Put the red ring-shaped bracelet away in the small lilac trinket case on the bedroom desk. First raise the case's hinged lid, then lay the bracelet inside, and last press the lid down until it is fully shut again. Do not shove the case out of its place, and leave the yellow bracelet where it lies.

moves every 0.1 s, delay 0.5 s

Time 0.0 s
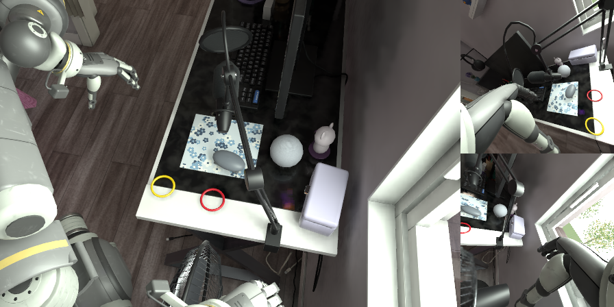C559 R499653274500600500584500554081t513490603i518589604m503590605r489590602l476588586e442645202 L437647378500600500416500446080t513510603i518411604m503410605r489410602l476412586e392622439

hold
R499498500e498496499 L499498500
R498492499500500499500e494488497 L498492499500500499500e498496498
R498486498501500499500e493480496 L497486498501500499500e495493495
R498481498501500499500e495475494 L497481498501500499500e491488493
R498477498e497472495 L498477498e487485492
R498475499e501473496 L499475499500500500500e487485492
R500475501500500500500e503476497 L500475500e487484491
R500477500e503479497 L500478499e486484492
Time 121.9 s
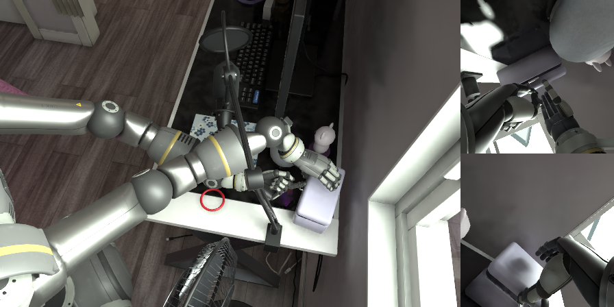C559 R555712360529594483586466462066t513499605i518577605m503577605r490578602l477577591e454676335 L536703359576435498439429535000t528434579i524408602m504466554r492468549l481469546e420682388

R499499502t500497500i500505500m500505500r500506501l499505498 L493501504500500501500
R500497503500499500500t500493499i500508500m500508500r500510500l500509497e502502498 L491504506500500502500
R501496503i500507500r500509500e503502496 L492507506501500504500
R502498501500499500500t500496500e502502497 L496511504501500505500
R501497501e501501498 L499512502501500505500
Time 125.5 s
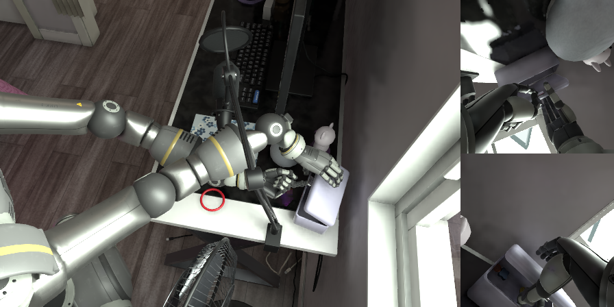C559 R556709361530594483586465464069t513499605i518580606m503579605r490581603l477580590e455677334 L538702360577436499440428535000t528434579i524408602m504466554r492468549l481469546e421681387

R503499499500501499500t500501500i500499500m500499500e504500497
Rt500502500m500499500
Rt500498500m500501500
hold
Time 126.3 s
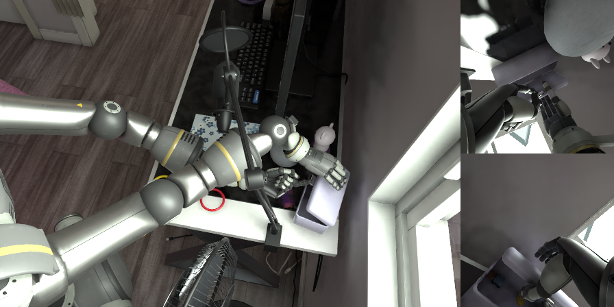C559 R559709360534592482584462461057t513505605i518574606m503575605r490575603l477577591e459677330 L538701359575434499439429535000t528434579i524408602m504466554r492468549l481469546e422681386

R503489497498502494500e505501494 L499501500
R504489497497503491500e505502494 L496503499501500500500
R503489498496503489500e505502494 L490507498503501500500
R504489497495503488500e506501494 L479514497507501501500
R505488497495503488500e507499494 L469518497510502501500
R505489497495502489500e508499493 L462518499510503502500
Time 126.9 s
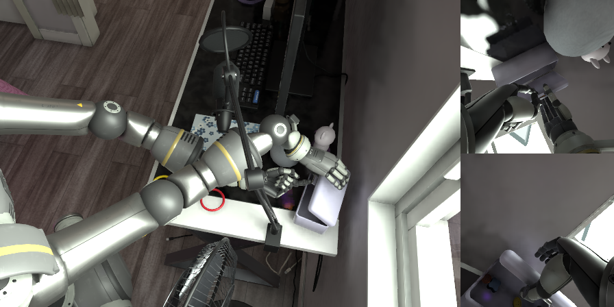C559 R560706359536591481582459460058t513504605i518574606m503575605r490575603l477577591e460677329 L538701359575434499439429535000t528434579i524408602m504466554r492468549l481469546e422680386

R507490497496501489500e508498493 L459515501510503503500
R507491496497500489500e508497493 L457509505509502503500
R507492496496499489500e507497493 L456503509508502504500
R507494497496499489500e507497494 L457495514506502505500e465492538
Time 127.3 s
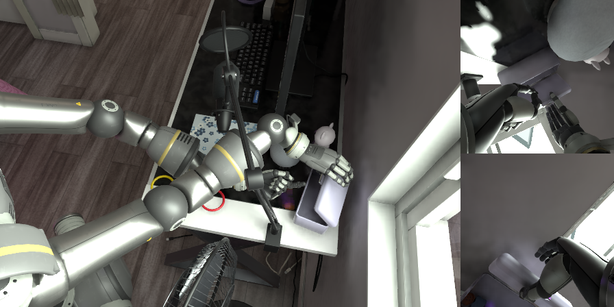C559 R562701357549583473572444460058t513504605i518574606m503575605r490575603l477577591e462678326 L533704358576435495439427532000t528434579i524408602m504466554r492468549l481469546e418683390

R507496497496498488500e507498494 L459489518503502505500e469483539
R506496497496497488500 L462485521501501505500e471477537
R505496497496497489500 L464483523500500505500
R504498498497497490500 L465485525500498506500
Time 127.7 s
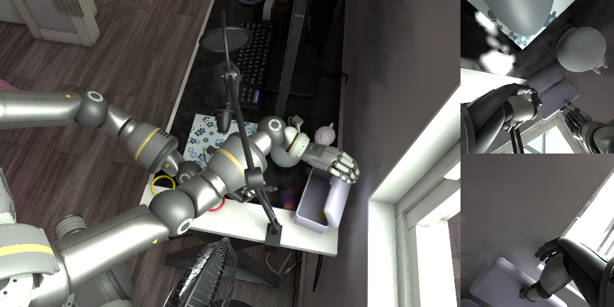C559 R565696355562571467561430463058t513504605i518574606m503575605r490575603l477577591e466677323 L516711359578440483444421523000t528434579i524408602m504466554r492468549l481469546e404689403

R503498499497497491500 L465489527501497506500
R502499499498498494500 L465495528502497504500
R501500499 L467498530502496503500
R499500501501501503500 L469498533502497503500
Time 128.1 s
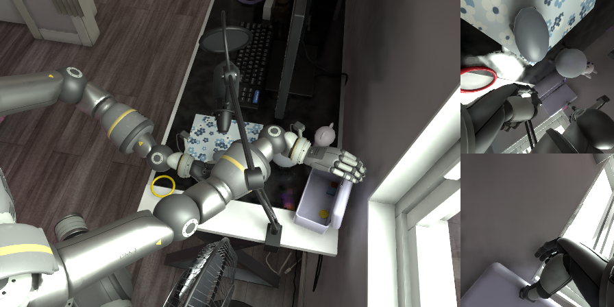C559 R569693354575557465548418469058t513504605i518574606m503575605r490575603l477577591e468676321 L497707367582448478451415519000t528434579i524408602m504466554r492468549l481469546e389683420

R498502501502502507500 L471496534502498503500e464481512
R496501502503503509500 L473493533502499502500e465480510
R496502502503503510500 L477492530502500501500
R497502502503502508500 L485494522501500501500
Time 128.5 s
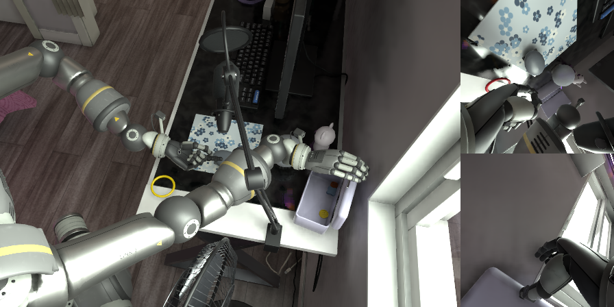C559 R570692353582545466538411475058t513504605i518574606m503575605r490575603l477577591e469676320 L482703379587455480458411516000t528434579i524408602m504466554r492468549l481469546e375673432

R497502502502502506500 L492496513
R498502501501501503500 L497498505
hold
L500500500
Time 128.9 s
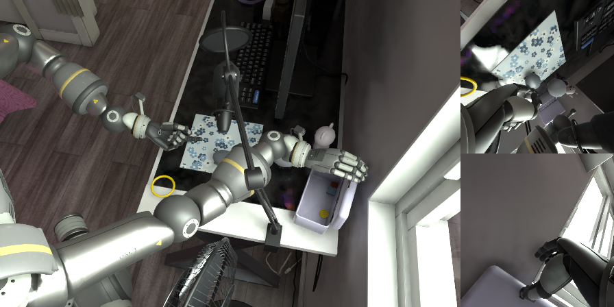C559 R569692354577552465544415471058t513504605i518574606m503575605r490575603l477577591e469676321 L469701394590460482461409512000t528434579i524408602m504466554r492468549l481469546e359665437

hold
R500499500500500501500
R498499501501499504500
R494500503503499507500i500499500m500498500r500499500l500497501e499509493
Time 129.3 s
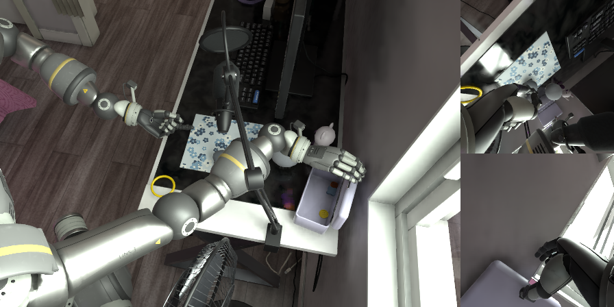C559 R568693354571560465551420467058t513504605i518574606m503575605r490575603l477577591e468676322 L464699400590461482462408511000t528434579i524408602m504466554r492468549l481469546e352662438

R488503503504498510500t500503500i500496500m500495500r500496500l500493501e496516490
R483506503505496513500t500507500i500492500m500491500r500492500l500490500e490522489
R477511501505494514500t500510500i500490500m500490500r500490500l500490500
R473516499504493514500t500510500i500496500m500495500r500495500l500497500
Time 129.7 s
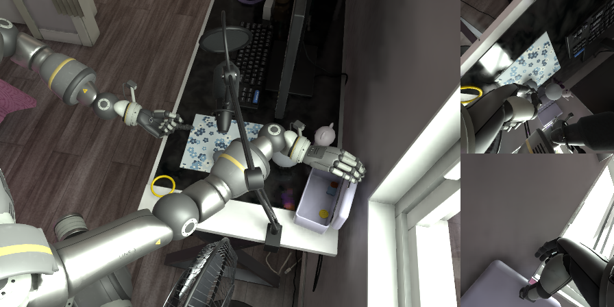C559 R568693354571561465552421467058t513504605i518574606m503575605r490575603l477577591e468676321 L464699400590461482462408511000t528434579i524408602m504466554r492468549l481469546e352662438

R470522496504492513500t500503500i500496500m500495500r500495500l500497500
R467525495504491512500t500503500i500497500
R466527495504491511500t500503499i500496499m500498500
R466527495504492510500t501516496i500490498m500496499
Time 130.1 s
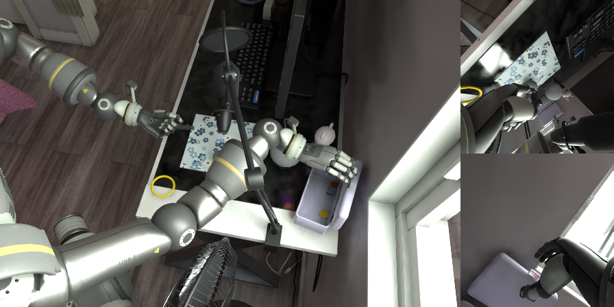C559 R563695356562573471564432465052t513507605i518570606m504570605r490571603l477570592e466683318 L464699400590461482462408511000t528434579i524408602m504466554r492468549l481469546e352662438

R466528495503492509500t500502500i500499500m500499500e476523481
R466528496503492509500e477520481
R465527498502493509500
R463524500502494510500
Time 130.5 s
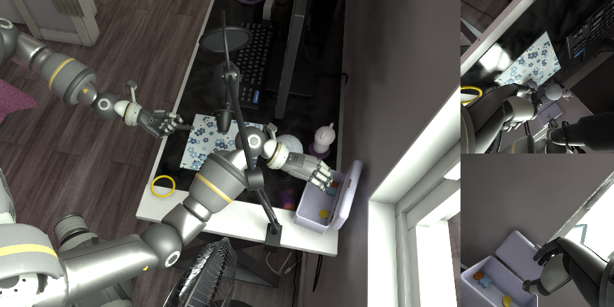C559 R549705355549586484580448470037t513514605i518564606m504563605r490564603l477564592e456697311 L464699400590461482462408511000t528434579i524408602m504466554r492468549l481469546e352662438

R461519501502496511500e485511485
R459513502501498511500e488508488
R458508502501499512500e489506492
R457504503501499513500e491505495
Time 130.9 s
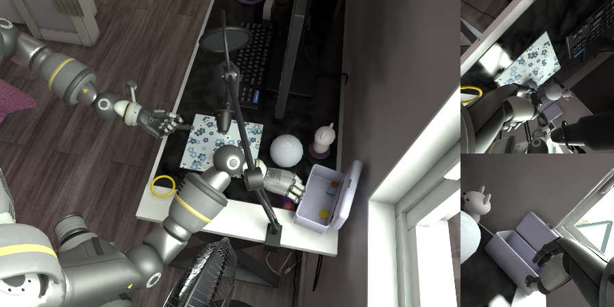C559 R533717354537593494590462479028t513520604i518560605m504561605r490563603l477564592e445707303 L464699400590461482462408511000t528434579i524408602m504466554r492468549l481469546e352662438

R460502501500500512500e489504499
R464500501500501511500e490503501
R474499501500501508500e494501501
R485499500500500505500e496500501
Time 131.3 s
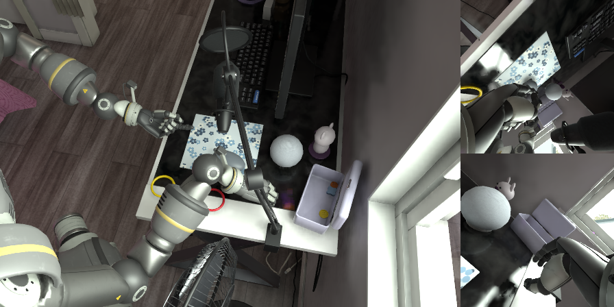C559 R515726354523597499596477484031t513518605i518561605m504561605r490563603l477564592e436713298 L464699400590461482462408511000t528434579i524408602m504466554r492468549l481469546e352662438

R494499500500500503500e498500501
R498500500
hold
hold
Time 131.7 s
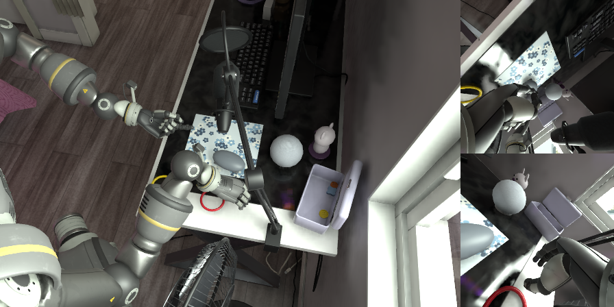C559 R497727355505600500599495484031t513518605i518561605m504561605r490563603l477564592e432715296 L464699400590461482462408511000t528434579i524408602m504466554r492468549l481469546e352662438

R500507501
R499514501
R498516501
R498514500
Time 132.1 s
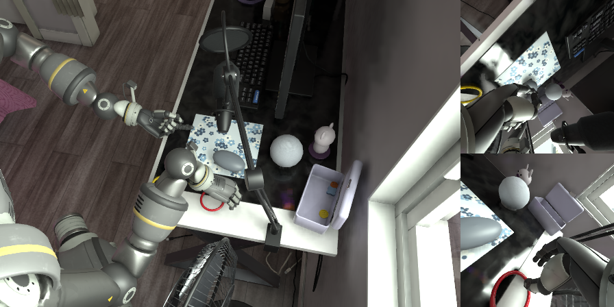C559 R492727355500600500599500484031t513518605i518561605m504561605r490563603l477564592e431715297 L464699400590461482462408511000t528434579i524408602m504466554r492468549l481469546e352662438

R499510500
R500506500
R500503500
hold
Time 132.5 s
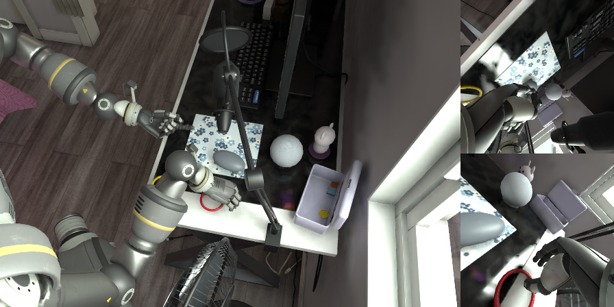C559 R492731356500600500599500484031t513518605i518561605m504561605r490563603l477564592e430715296 L464699400590461482462408511000t528434579i524408602m504466554r492468549l481469546e352662438

R500501500
hold
Rt500502500i500498500m500498500r500497500l500499500
Rt500505500i500495500m500495500r500494500l500495500
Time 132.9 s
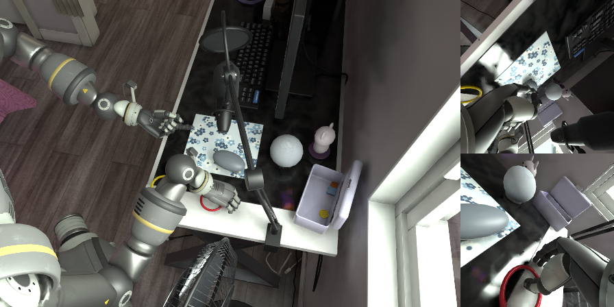C559 R492734356500600500599500484031t513518605i518561605m504561605r490563603l477564592e428716295 L464699400590461482462408511000t528434579i524408602m504466554r492468549l481469546e352662438

hold
Rt500506500i500494500m500495500r500494500l499495500
Rt500506500i500494500m500495500r500494500l499495500
Rt500506500i500494500m500495500r500494500l500495500
Rt500507499i500494500m500495500r500494499l500495500
Rt500508499i500494500m500495500r500494499l500495500
Rt500507499i500494500m500495500r500494500l500495500
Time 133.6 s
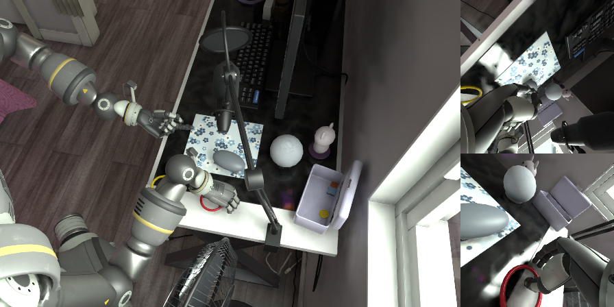C559 R492734356500600500599500484026t513520605i517558605m504557605r490558603l477560592e428716295 L464699400590461482462408511000t528434579i524408602m504466554r492468549l481469546e352662438

Rt500505500i500494500m500495500l500495500
Rt500504500i500493499m500495500r500495500l500495500
Rm500495500l500495500
Rt500504498m500500499r500494500l500493500
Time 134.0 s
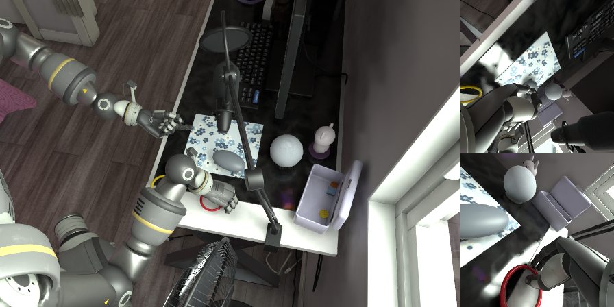C559 R492734356500600500599500484015t513524605i517551606m504552605r490551602l477554592e428716295 L464699400590461482462408511000t528434579i524408602m504466554r492468549l481469546e352662438

Rt501509497i499495498m500500499
Rt501510496
Rt501510497i499494498m500498499l500498500
Ri500493498m500497499
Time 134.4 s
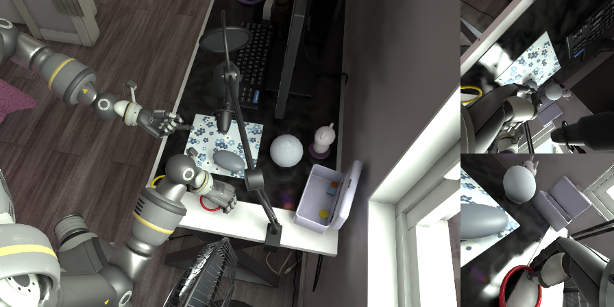C559 R492734356500600500599500484004t513530605i518546606m504546606r490545602l477548592e428716295 L464699400590461482462408511000t528434579i524408602m504466554r492468549l481469546e352662438

hold
hold
Rt501507498i499495498m500498499
Rt500502500i499498500m500499500
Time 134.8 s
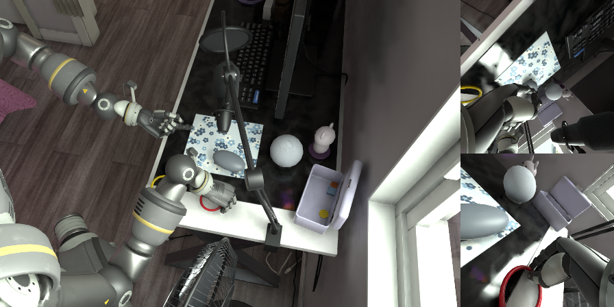C559 R492734356500600500599500484002t513531604i517545606m503546605r490540603l477542592e428716295 L464699400590461482462408511000t528434579i524408602m504466554r492468549l481469546e352662438

Rt500499500i500501500m500501500
Ri500501500r500501500l500501500
Ri500502500m500502500r500502500l500502500
Rt500500499i500502500m500502500l500503500
Rt500497500i500504500m500504500r500504500l500504500
Rt500493500i500511500m500507500r500509500l500508500
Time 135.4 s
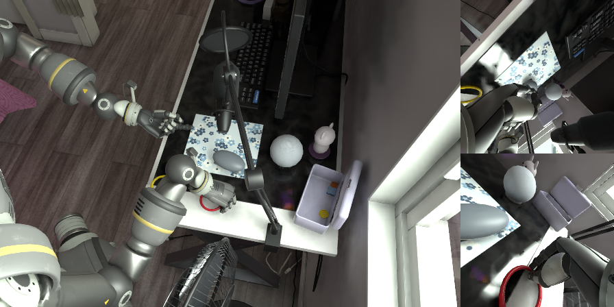C559 R492734356500600500599500484003t512530605i518545606m503545605r490539602l477541592e428716295 L464699400590461482462408511000t528434579i524408602m504466554r492468549l481469546e352662438

Rt501493500i500513499l500510500
Rt501496500i500512499r500510500l500511500
Ri500508499r500507500
Ri500501500
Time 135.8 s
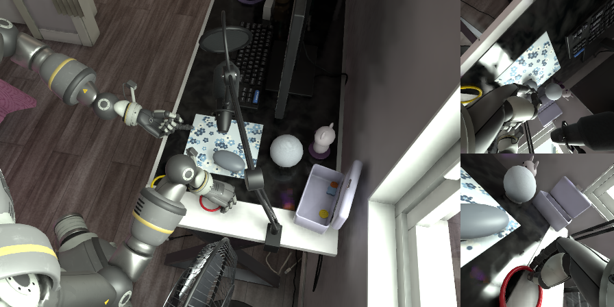C559 R492734356500600500599500484005t512529604i518546606m503548605r490541602l477543592e428716295 L464699400590461482462408511000t528434579i524408602m504466554r492468549l481469546e352662438

Rt500501500
Ri500498501
Ri500497500
Ri500496500
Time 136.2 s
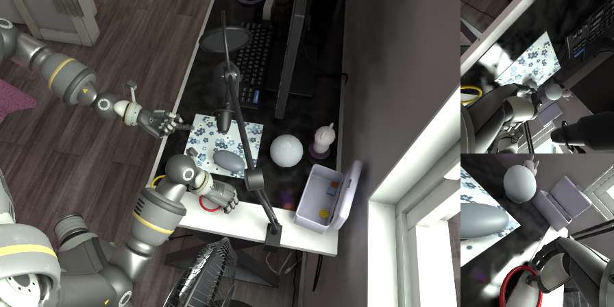C559 R492735356500600500599500484020t513523604i518558605m503553605r490551602l477554592e428716295 L464699400590461482462408511000t528434579i524408602m504466554r492468549l481469546e352662438

Rt500503500i500499500m500499500
Rt501508498i500498499m500498499
Rt501511497i500497499
R501502500t500499500i500499500m500501500
R501503500i500500501
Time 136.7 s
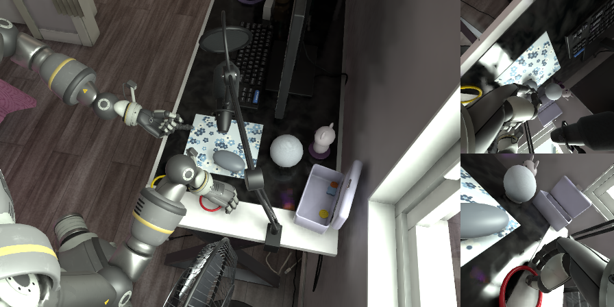C559 R492735356500600500599500484020t513524604i518558605m503554605r490554602l477556592e428716295 L464699400590461482462408511000t528434579i524408602m504466554r492468549l481469546e352662438

R500503500t499493502i500500501
Ri500501501m500502501
Rm500500501r500498500l500498500
Rt500501501i500498501m500496501r500495500l500494500
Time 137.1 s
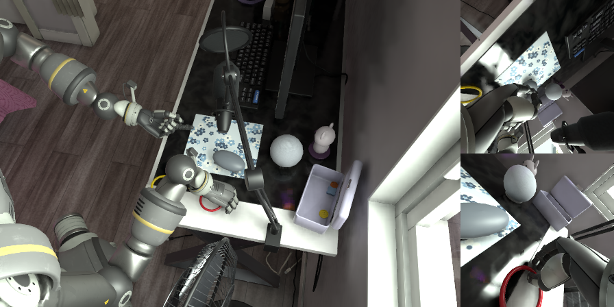C559 R492735356500600500599500484011t513530603i518554604m503552604r490554602l477556592e428716295 L464699400590461482462408511000t528434579i524408602m504466554r492468549l481469546e352662438

Rt500502501i500497501
Ri500496500m500495500r500495500l500494500
Rt500505500i500494500m500494500r500495500l500494500
Rt500506500i500493500m500494500r500495500l500494500
Ri500494500m500495500r500494500l500495500
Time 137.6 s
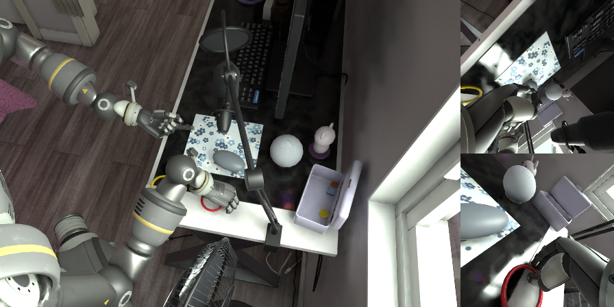C559 R492735356500600500599500484013t513527604i517552605m503553605r490554602l477556592e428716295 L464699400590461482462408511000t528434579i524408602m504466554r492468549l481469546e352662438

Rt500507499i500494499m500496499
Rt500505498m500499499r500495500l500496500
Rt501509497i500494498m500498499r500496500l500496500
Rt501512495i499493497m500497498
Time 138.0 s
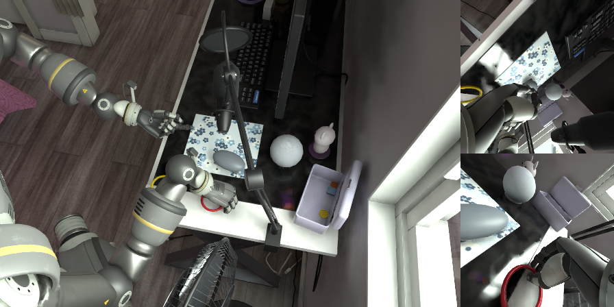C559 R492734356500600501599500484008t513528605i517549606m503548605r490548602l477549592e428716295 L464699400590461482462408511000t528434579i524408602m504466554r492468549l481469546e352662438

hold
Rt501513496i499493497m501496498r500498499
Ri500492497
hold
